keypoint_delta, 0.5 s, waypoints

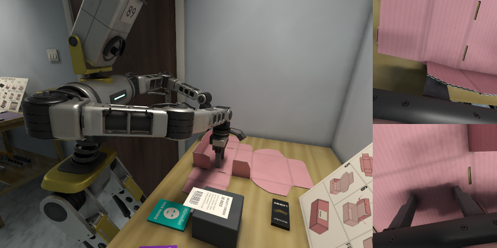R 141 421 694, 1 100 0, -36 0 -93, 70. L 122 410 925, 13 98 -16, -37 -10 -92, 0. Base. Camera 436, 0 34 94, 100 1 0

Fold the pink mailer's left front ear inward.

R501516500498500500498500500 L562491435451498494450503494 B500500500
